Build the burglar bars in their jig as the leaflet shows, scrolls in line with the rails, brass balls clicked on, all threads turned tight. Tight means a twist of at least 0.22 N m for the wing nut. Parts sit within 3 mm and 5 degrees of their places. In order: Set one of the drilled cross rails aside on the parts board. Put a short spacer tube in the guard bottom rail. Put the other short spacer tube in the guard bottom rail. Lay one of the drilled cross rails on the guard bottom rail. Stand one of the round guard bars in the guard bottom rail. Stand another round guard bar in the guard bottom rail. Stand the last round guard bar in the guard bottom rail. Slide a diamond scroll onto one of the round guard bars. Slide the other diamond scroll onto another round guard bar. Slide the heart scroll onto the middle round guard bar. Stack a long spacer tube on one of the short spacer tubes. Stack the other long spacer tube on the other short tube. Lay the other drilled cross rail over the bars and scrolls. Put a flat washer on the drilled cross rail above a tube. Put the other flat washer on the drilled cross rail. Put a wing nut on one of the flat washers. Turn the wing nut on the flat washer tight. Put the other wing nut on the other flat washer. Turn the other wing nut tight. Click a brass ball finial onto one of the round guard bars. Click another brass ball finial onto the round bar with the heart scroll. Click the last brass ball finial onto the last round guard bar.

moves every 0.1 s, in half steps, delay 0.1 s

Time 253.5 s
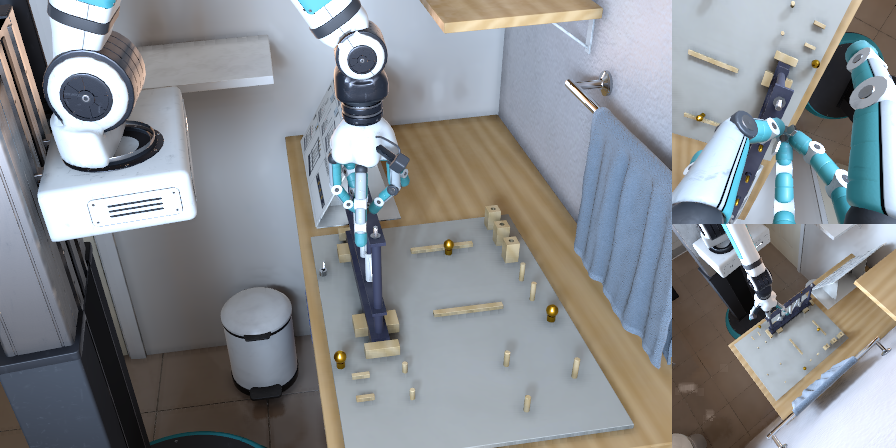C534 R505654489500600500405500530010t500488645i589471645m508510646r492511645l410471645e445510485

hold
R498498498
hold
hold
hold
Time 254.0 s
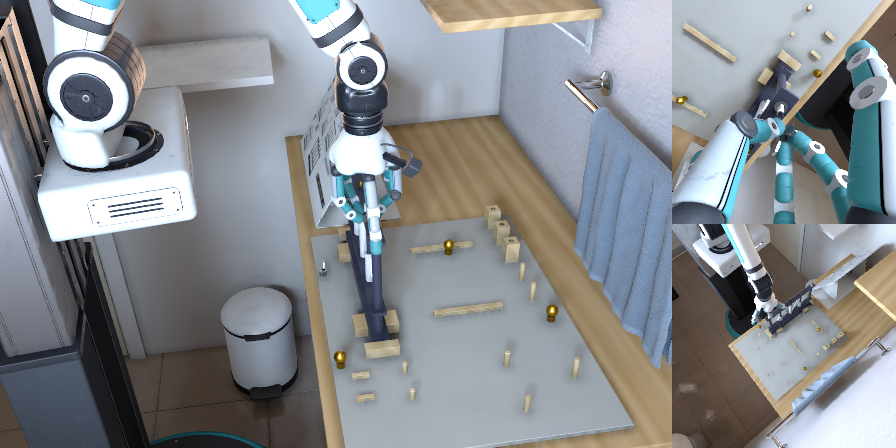C534 R505655489500600500402500519010t500488645i589471645m508510646r492511645l410471645e445510485

hold
R506498492500500498500
R514498486
R516502486502500498500
R512504490
R506506494500500498500
R500508496
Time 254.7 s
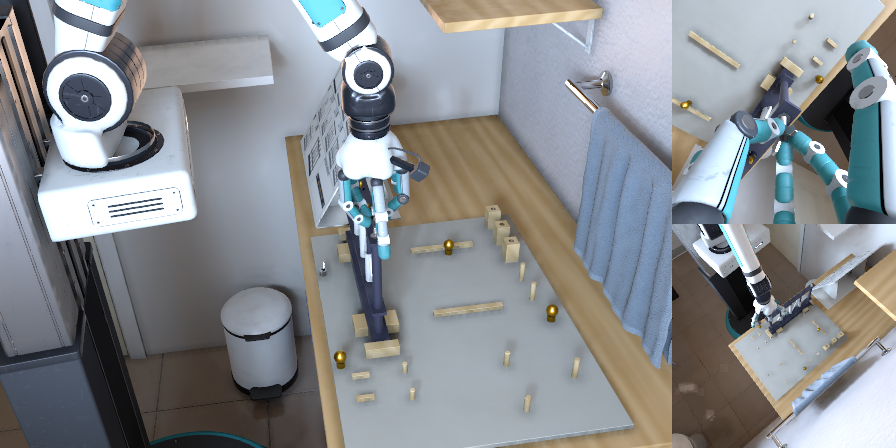C534 R508656487501600501402501519010t500488645i589471645m508510646r492511645l410471645e448511484

R498512498
R498514498
R498508498
hold
hold
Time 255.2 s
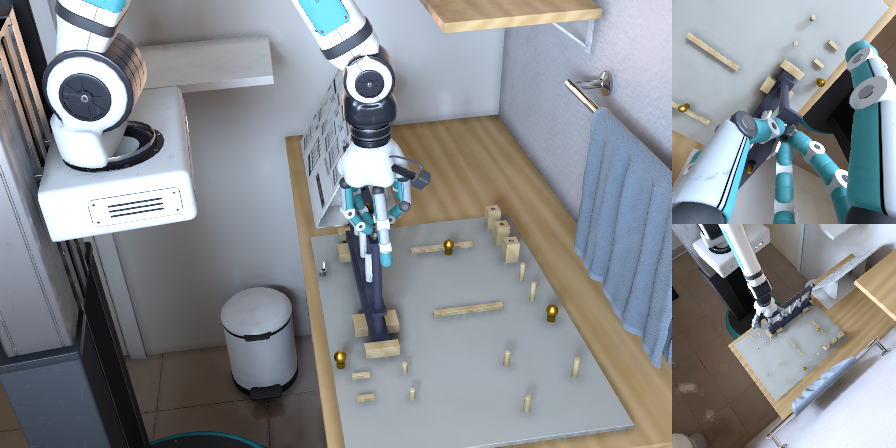C534 R508659486502600500402502519010t500488645i589471645m508510646r492511645l410471645e450512484

Rm493494495r505491495
hold
hold
R498502500
R498506500500500502500r507492494
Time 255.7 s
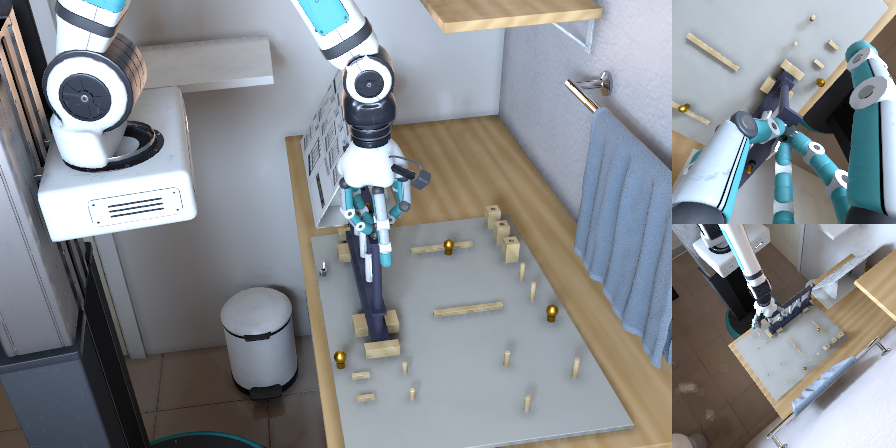C534 R508659486502600500402502519010t500488645i589471645m507511646r491511646l410471645e450512485

R500508498
R500506498500504502500
R498502498500522502500
R498502498500546500500
R498502498500574500500
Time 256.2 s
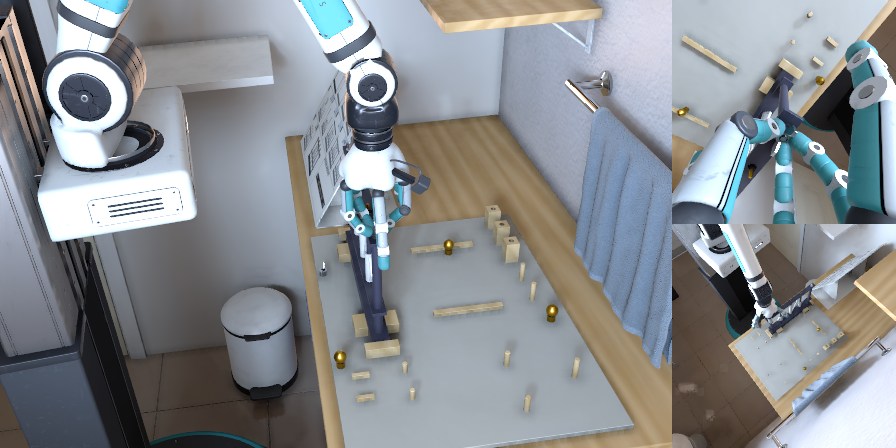C534 R508661487500600500405500531010t500488645i589471645m507510645r492511646l410471645e452513485

R498502498500592500500
R498502498500600500500
R498502498500602500500
R498502498500604500500
R498502498500604500500
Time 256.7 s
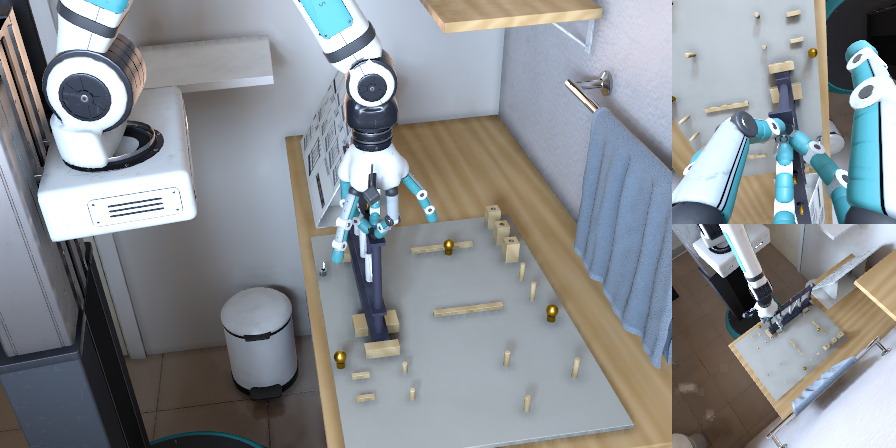C534 R508661487500600500464500593010t500488645i589471645m508510646r492512645l410471645e452513485

R498502498500602500500
R498502498500602500500
R498502498500602500500
R496502498500602500500
R496502498502604500500
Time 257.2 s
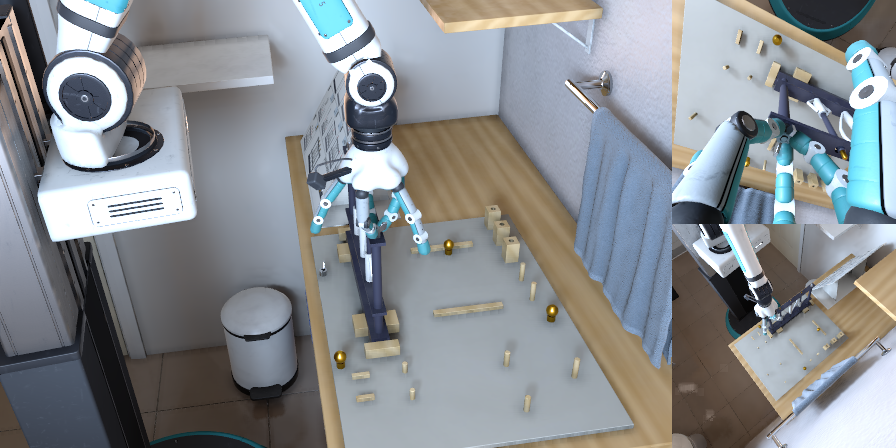C534 R508661487500600500556500583010t500488645i589471645m508510646r493512645l410471645e452513485

R498502498502604500500r504490494
R498502498500602502500
R498502500500602502500
R498502500500602500500
R498502498500604500500
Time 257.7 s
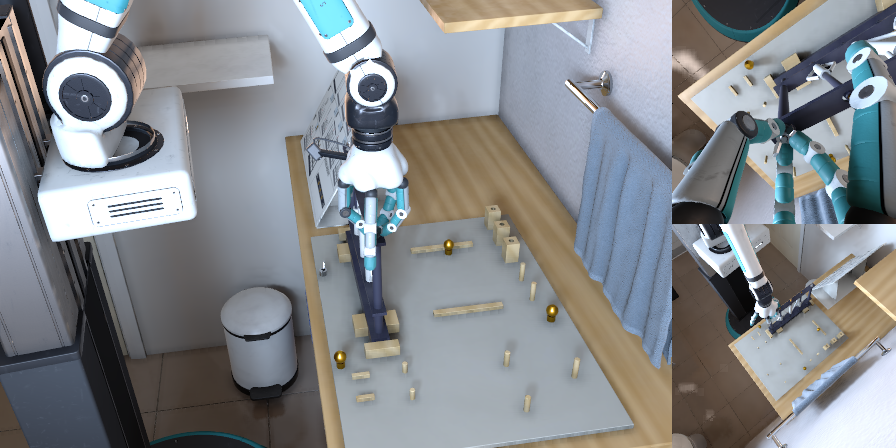C534 R508661487500600500600500500010t500488645i589471645m508510645r492512645l410471645e452513485

R498502498500604500500
R498502498500602500500
R498502498500602500500
R498502498500602500500
R498502498500602500500
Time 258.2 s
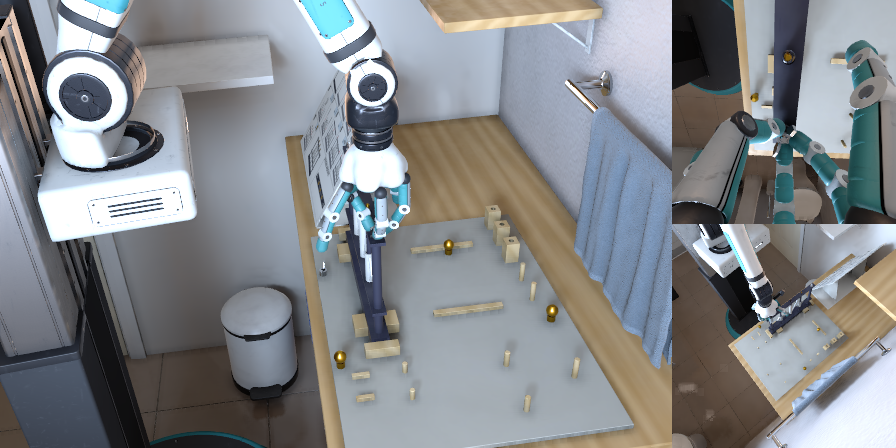C534 R508661487500600500557500418010t500488645i589471645m508510645r492511645l410471645e452513485

R498502498502604500500
R498502498502604500500
R498502498500602500500
R498502498500602500500
R498502498500604500500
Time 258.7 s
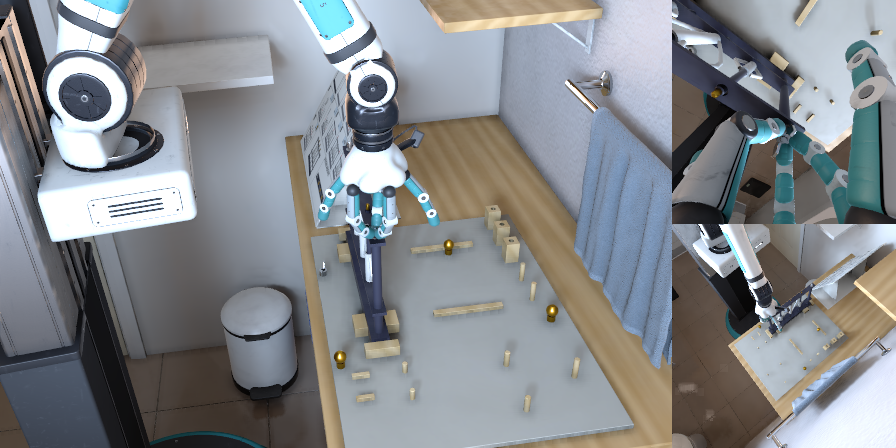C534 R508661487500600500464500407010t500488645i589471645m508510645r492511645l410471645e452513485

R498502498500604500500
R498502498500602500500
R498502498500602500500
R498502498500576500500
R498502498500534500500
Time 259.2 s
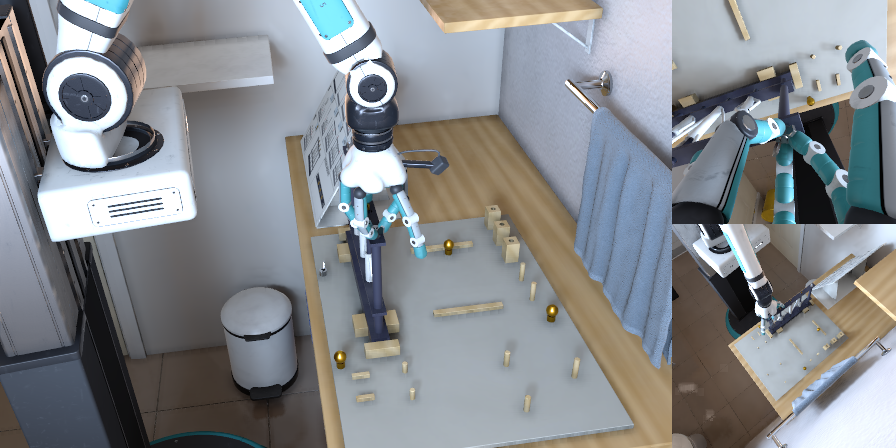C534 R508661487500600500403500474010t500488645i589471645m508510645r492511645l410471645e452513485

hold
hold
R498498498
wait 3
R498500498500498500500t501509495m494496497r503492496
R500502498500494500500t500503499m498498499r501497499
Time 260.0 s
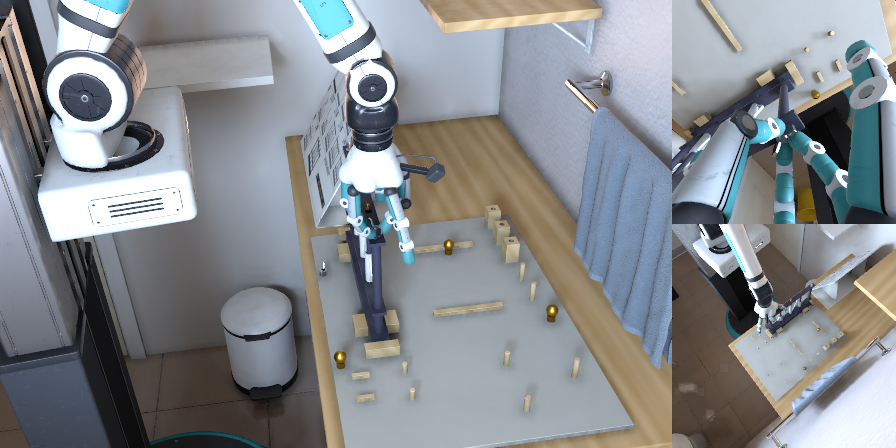C534 R508661487500600500402500482010t500488645i589471645m508510645r492511645l410471645e452513485

R500502498500492500500t500499500m501500500r500501500
R498502498500488500500m501500500
R498502498500482500500t500499500m501501500r500501500
R498500498500470500500t500499500r500501500
R498498500500442500500t500498500m502503500r498502500
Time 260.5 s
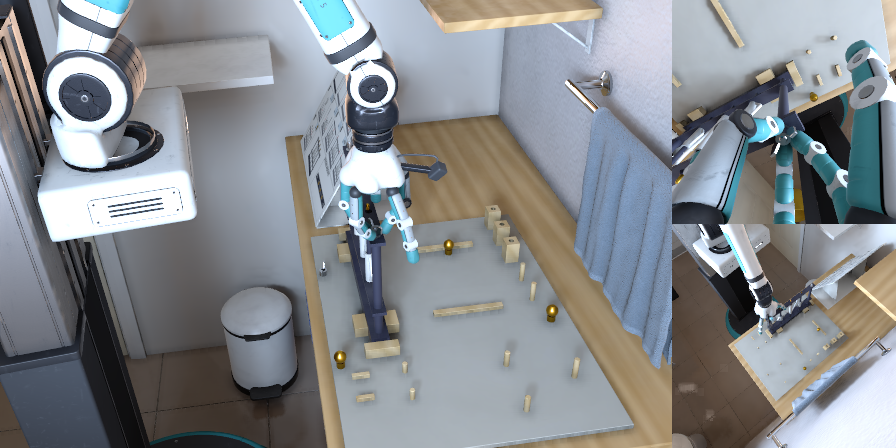C534 R508661486500600500405500469013t500486646i589471645m509511646r491513646l410471645e453513485

R498498500502414500500t500492500i507498496m504506500r495506500l493498496
R498498498502400500500t500487499i513496492m506509500r493509500l487496492
R498496498500396498500t500488501i518494488m506509501r493509501l482494488
R498496498500396498500i515495490m505507501r496506501
R498498498500398500500i511497492l489497492
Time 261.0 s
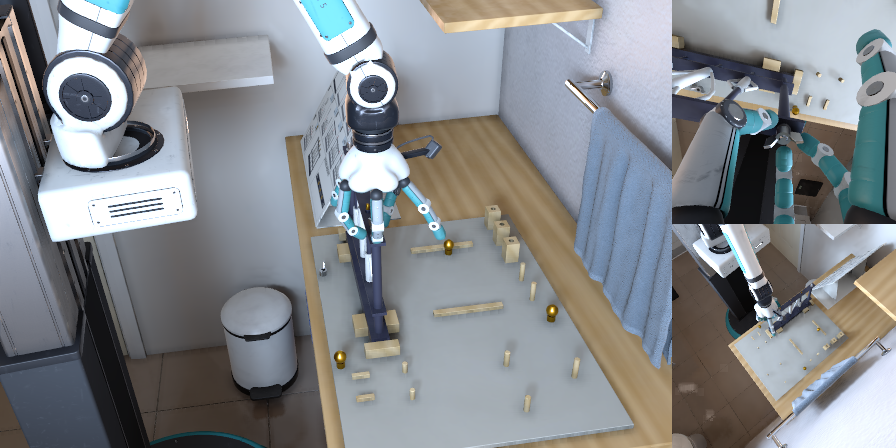C534 R508661487500600500462500408036t500473646i603466637m515520646r484521646l397466637e452513485

R498498498500398500500i507498494l493498494
R498498500500398500500
R498498498500398500500i503499497
R498500498500398500500l498499498
R498500498500398500500
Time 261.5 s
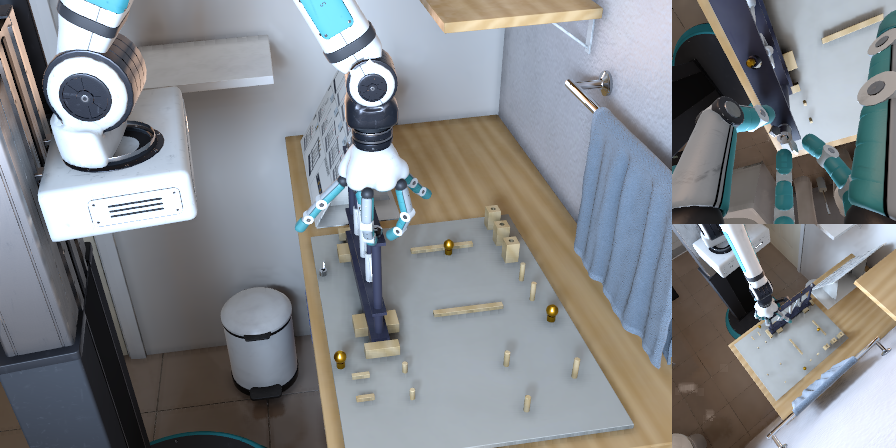C534 R508661487500600500555500417041t500471647i610464632m517523647r484523646l388464630e452513485

R498498498500398500500
R498498498500398500500i503499497
R498498498500396500500
R500498500500396500500
R500498500500398500500
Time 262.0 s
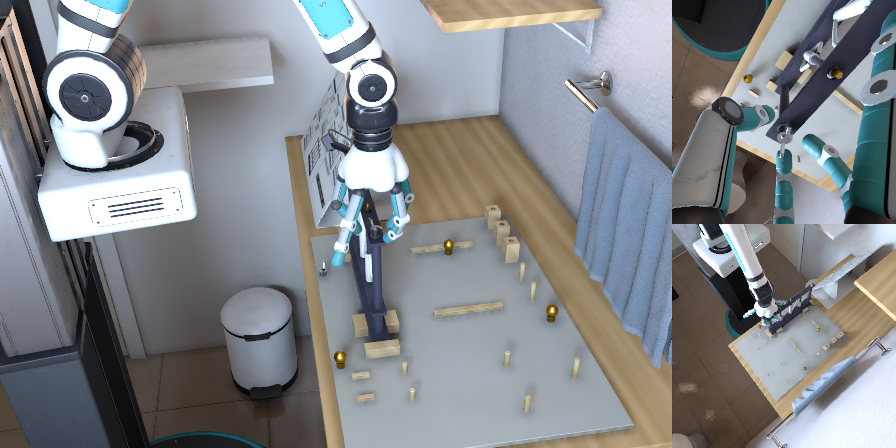C534 R508661487500600500600500500041t500471647i611464631m517523647r484523646l387463629e452513485

R498500498500398500500
R498500498502398500500
R498498498502398500500
R498498498500398500500
R498498498500398498500
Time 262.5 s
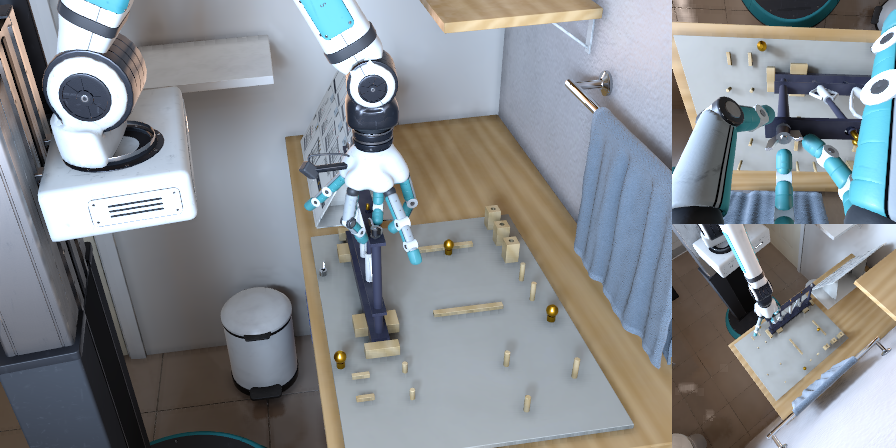C534 R508661487500600501556500583041t500471647i611464630m517523647r484523646l387463629e452513485

R498498498500398498500
R498498498500396500500
R498500498500396500500
R498500498500398498500
R498498498500398498500
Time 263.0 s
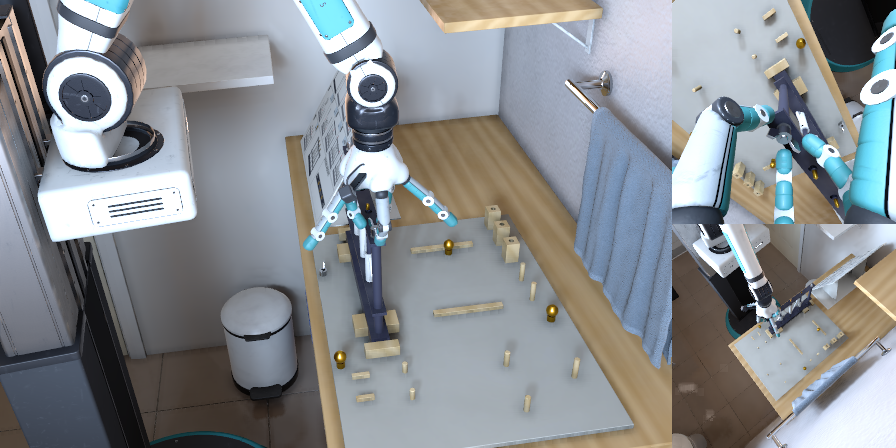C534 R508661487500600500461500592041t500471647i611464630m517523647r484523646l387463629e452513485

R498498500500398500500
R498498500500398500500
R498498498500398500500
R498498498500424500500
R498498498500466500500
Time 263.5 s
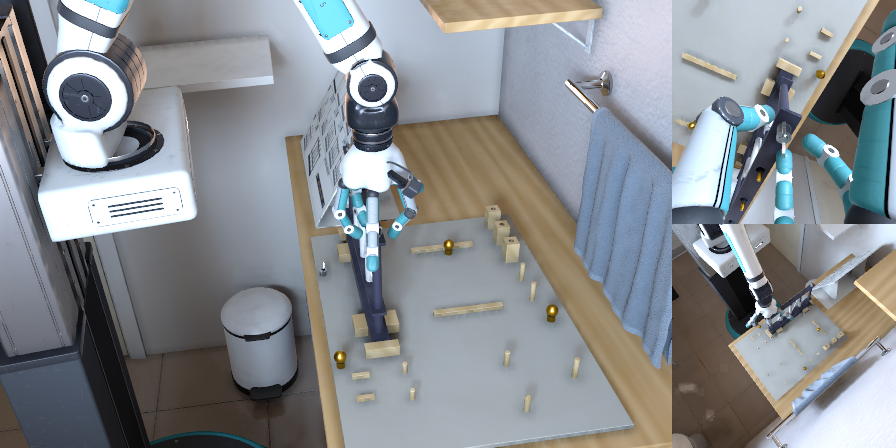C534 R508661487500600500402500522041t500471647i611464630m517523647r484523646l387463629e452513485

hold
hold
Rt500503500i501500499m499498500r501499500
Rt500506500m497495500r503496500
Rt500509500m495493500r505493500
Rt500511500i502499498m493491500r506491500
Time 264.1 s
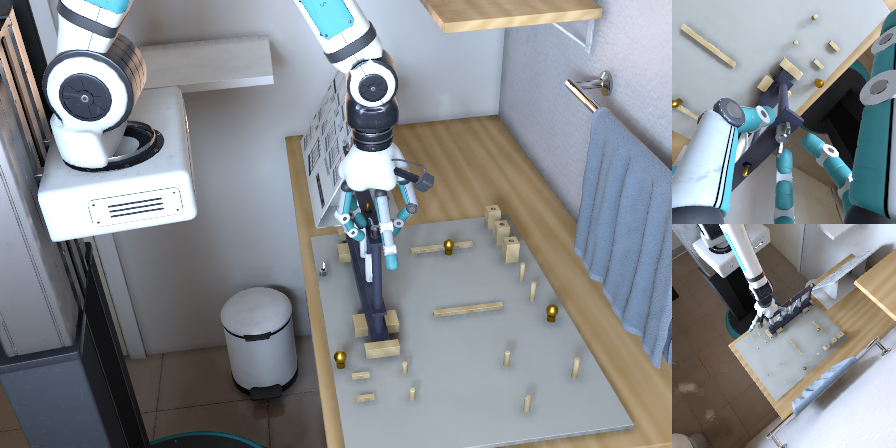C534 R508661487500600500401500514035t500475647i611464631m515520647r485521647l387463629e452513485

Rt500511500m493490500r507490500
Rt500506500m496495500r500500499
Rm496495500
R500500498t500506496i500500499m497497497r503493496l502501502
Rt500511493i497501502m495494494r507488494l506502505
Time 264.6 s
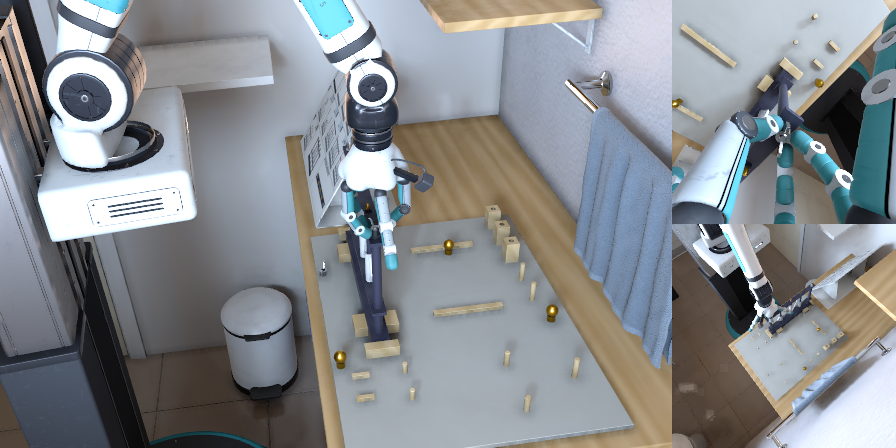C534 R508661487500600500401500514018t500485648i612464630m508511647r488518647l387463629e452513485

Rt500514491i494502505m494491492r509484493
R498498498500506498500i494502505m494491493r506487494l506502505
R498496500500526498500t500511494i495502504m495491495r501493498l506502505
R498496500500550500500l506502505
R498498500500576500500t500511493i499501501m496491494l506502504
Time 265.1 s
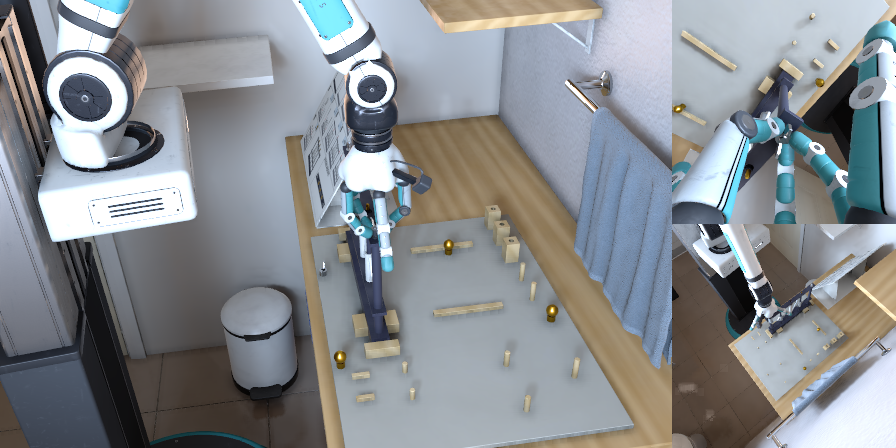C534 R508661487500600500404500528011t500487646i601467639m507511645r494512645l395466635e452513485

R498498500500594500500t500513492m495490493r501492496l506502504
R498498498502600500500m495489493l506502504
R500498498502602500500i500499500m495490494l507502504
R500496498500602500500l507502504
R500498500500602500500i499500500l507502504
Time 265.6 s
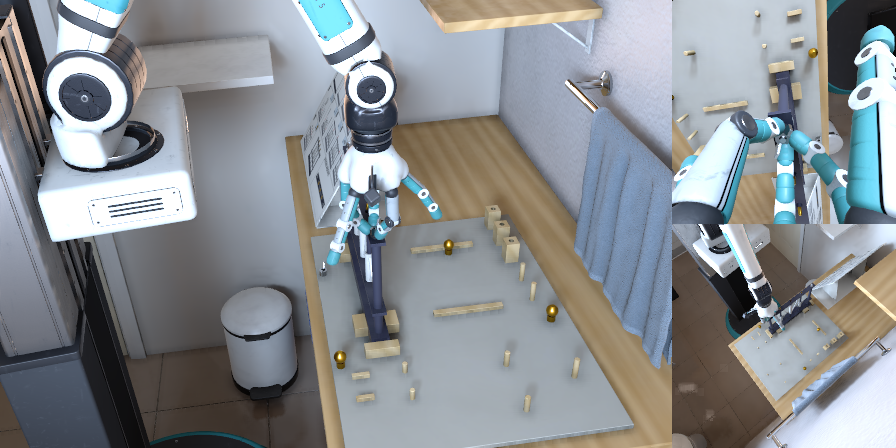C534 R508661487500600501462499593010t500487646i600468640m508510645r493512645l404469641e452513485

R500498498500602500500l506502503
R500496498500602500500
R500498498500602500500t501513493i497501502
R500498498500602500500t501513493i495502503
R500496498500602500500
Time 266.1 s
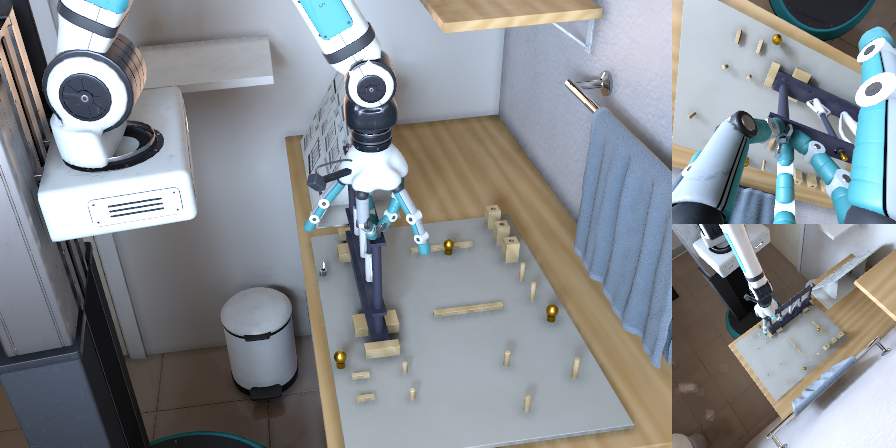C534 R508661487500600500556500583010t500487646i598468641m508509645r493512645l411471645e452513485

R500498498500602500500
R500498496500602500500t501513492i497501501r501492497
R498498496502602500500
R498498496502602500500t501513492i497501501
R498498496500602500500t501513492i497501501
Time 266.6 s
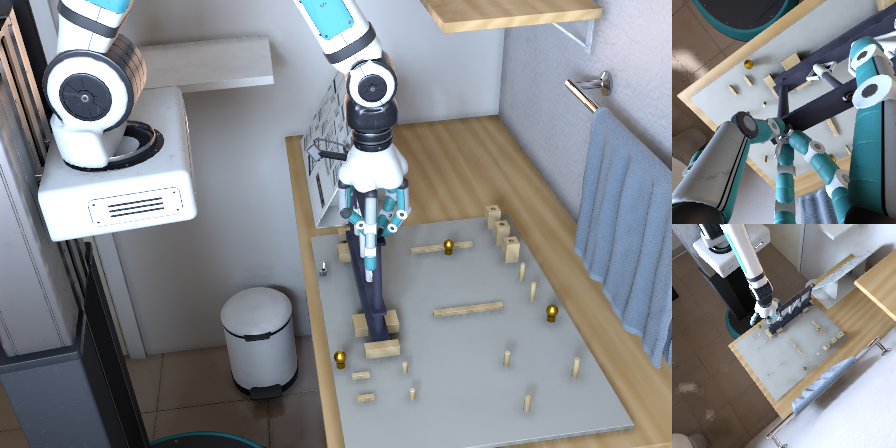C534 R508661487500600500600500500010t500488646i592470644m508509645r493513645l411471645e452513485

R498498496500602500500t501513492
R498498496500602500500t501513492
R498498496500602500500t502513492
R498498496500602500500t502513492
R496498496502602500500t502513492
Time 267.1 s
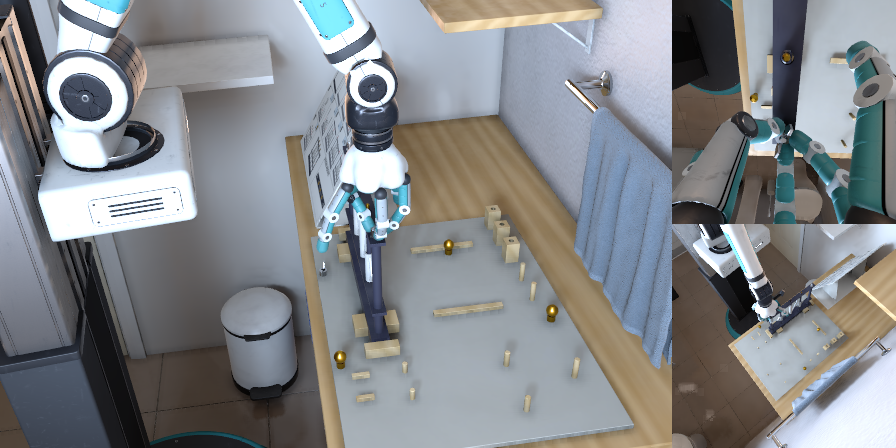C534 R508661487500600500556500417010t500487646i589471645m508509645r493512646l411471645e452513485

R496498496502602500500t502514492
R496498498500602502500t502514492
R496498498500602502500t502514491
R496498498500602500500t502514491
R496498498500602500500t502514491
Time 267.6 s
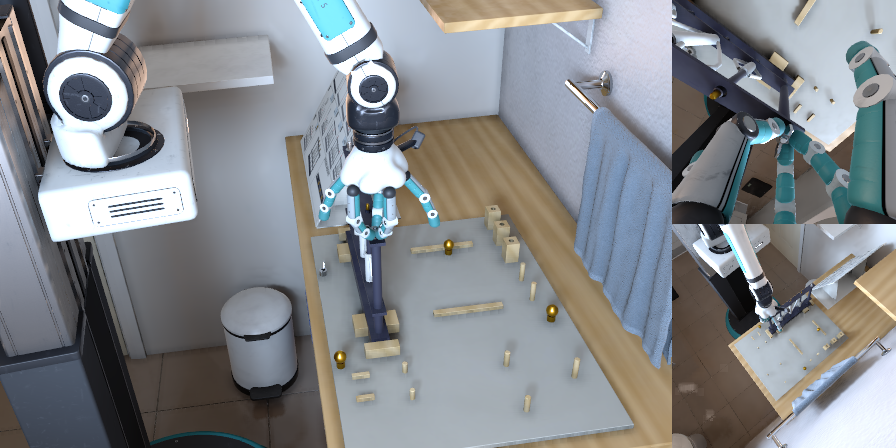C534 R508661487500600500463500407010t500488646i589471645m508509645r493513646l411471645e453513485

R496498498500602500500t502514491
R496498498500602500500t502514491
R496498498500600500500t502514491
R496498500500572500500t502514491r500493497
R496498500500530500500t502514491
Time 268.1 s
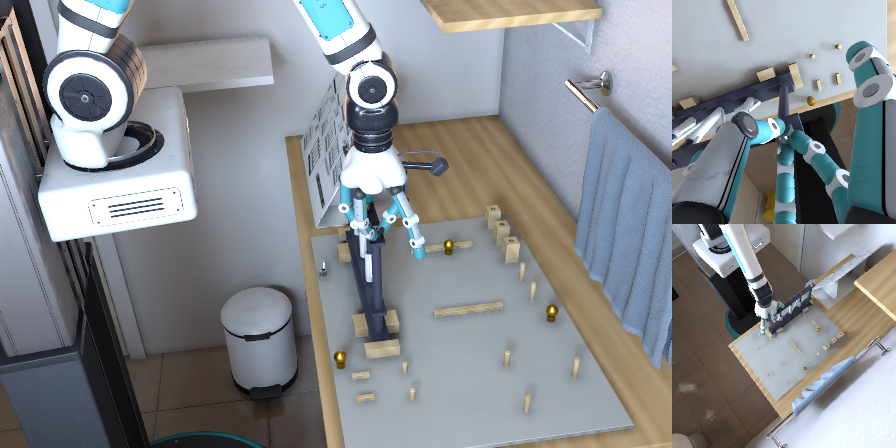C534 R508661486500600500403500475010t500488646i589471645m508509645r493513646l411471645e452513485

Rt502514491
Rt502514491
Rt502513492m494491494r501494497
R498498500500496500500t501506497m497496498r500497499
R498498500500494500500t500499500m500501500r499500500
R496498500500492500500
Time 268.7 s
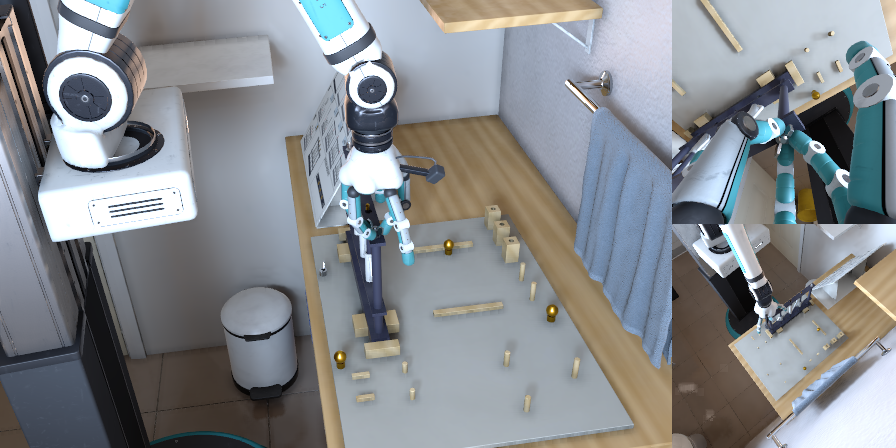C534 R508661486500600500402500481011t500487646i589471645m508510646r493513646l411471645e452513485

R498498500500488500500m501500500r499501500
R498498500500482500500t500500499m501500499r499501500
R498498498500476500500t500499499m501501499r498502500
R498498498500452500500t500493499i504499498m504505499r496505500l496499498
R498498498500420500500t500488500i514495492m506509501r494507501l488496493
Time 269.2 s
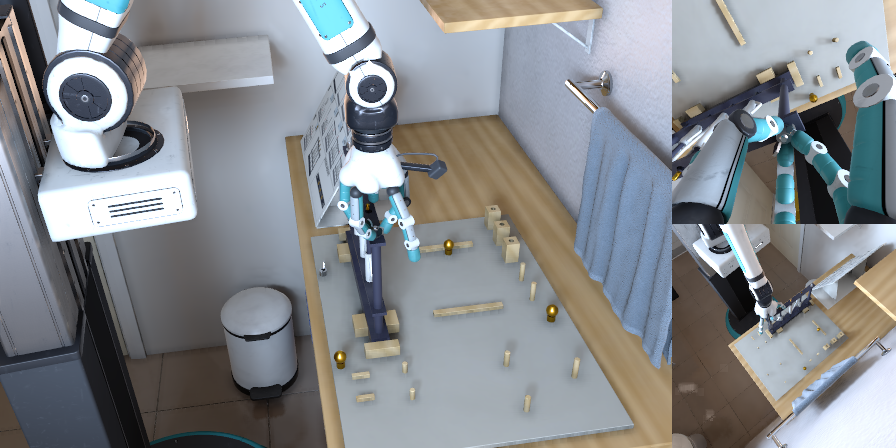C534 R508661487500600500407500463015t500485646i589471645m510511645r491514646l411471645e452513485

R498498500500402500500t500487501i516495491m507511502r492509501l487496492
R498498498500396500500i513496492r494506501l487496492
R498500498500396500500t500496501i511496492l489497492
R498500498502398500500t500499500i508497493l492497494
R500498498502398500500i507498494l493498494
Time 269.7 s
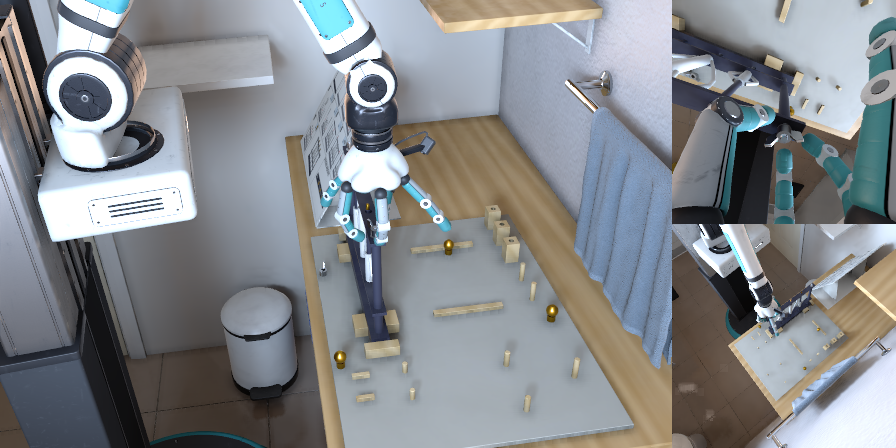C534 R508661487500600500475500403041t500471647i608465634m517522647r483523647l394466635e453513485

R500498498500396500500i503499497l495498496
R498498498500396500500i504499497l496499497
R498498498500398500500l497499498
R498498498500398498500i502499498
R498498500500396498500
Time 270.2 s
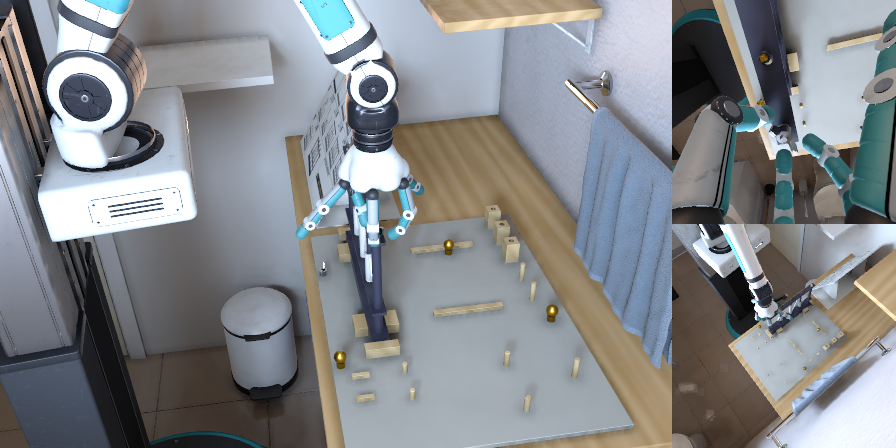C534 R508661487500600500567500426041t500471646i612464629m517523647r483523647l387463629e452513485

R498498500500396500500
R498500498500398500500
R498500498500398500500
R498498498500398500500
R498498498500398500500
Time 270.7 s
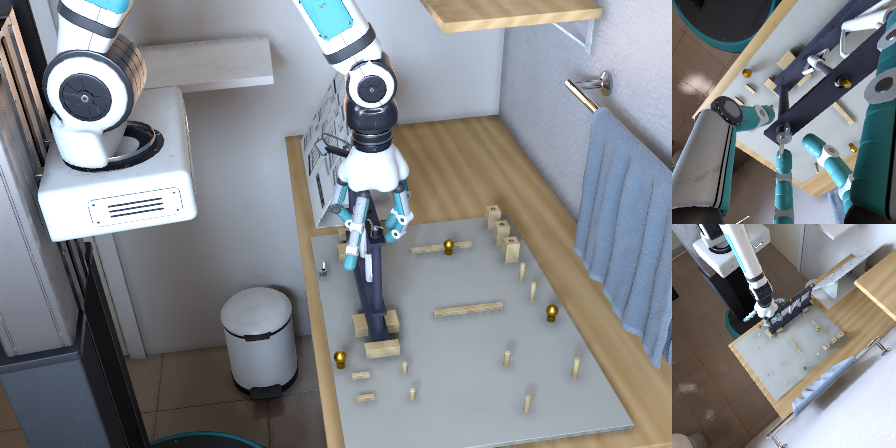C534 R508661487500600500599500515041t500471646i613463629m517523647r483523647l387463629e452513485

R498498498500396500500
R498498498500400500500
R500498498500432500500
R500498498500474500500
hold
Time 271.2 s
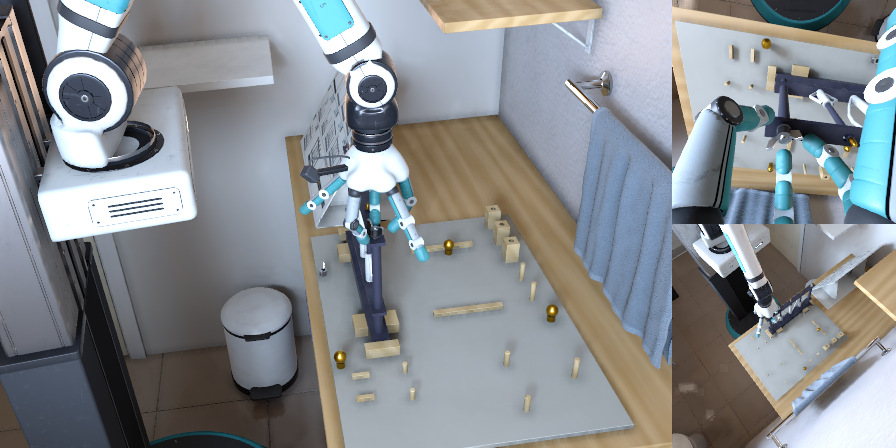C534 R508661487500600500558500581041t500471646i613463629m517523647r483523647l387463629e453513485

hold
Rt500502500m498497500r502497500
Rt500506500m496495500r504495500
Rt500509500m494492500r506492500
Rt500511500m493491500r507491500
Rt500511500m493491499r507490499
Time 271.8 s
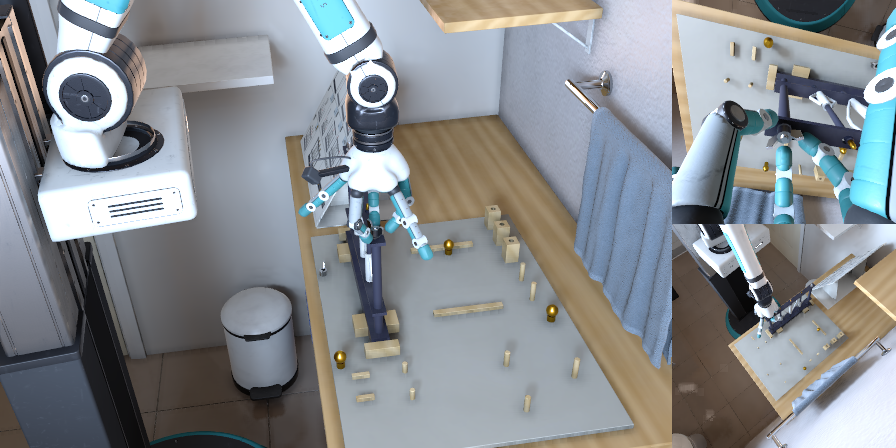C534 R508661487500600500558500581025t500480647i613463629m512516647r488517647l387463629e453513485

Rt500503499m497497498r502497498
Rt500501500m499498499r501499499
Rt500502500m499499500r502498500
Rt500503499m498498499r501498500
Rt500508496i497501502m496494496r504494497l503501503
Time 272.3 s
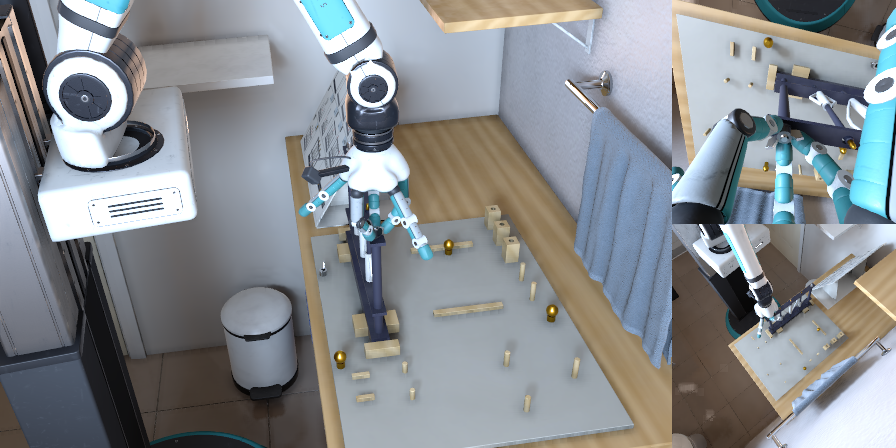C534 R508661487500600500558500581013t500486646i613463629m509512647r492512647l387463629e453513485

Rt500510493i494502506m494491494r505492494l506502506
Rl507502506
R498498498500508500500t500510495i494502505m494492495r506492495l507502506
R498498498500530500500i494502505m493492495l506502505
R498498498500554500500t500510495i494502505l506502505
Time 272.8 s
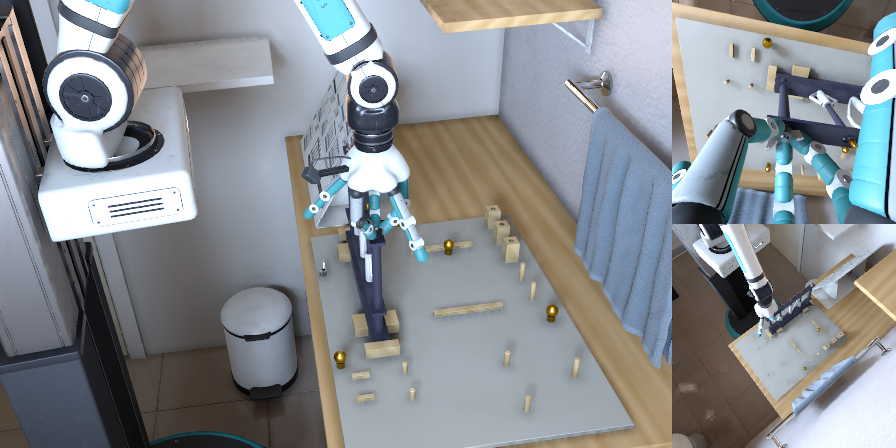C534 R508661487500600500566500575010t500487645i605466636m509511646r493511645l395466636e453513485

R496498498500580500500i494502504m492492494r505492495
R498498500500596500500t500511493i494502504m492491493r505491494
R498498500500600500500i497501502l502501501
R498498498500602500500i495502503
R498498498500602500500
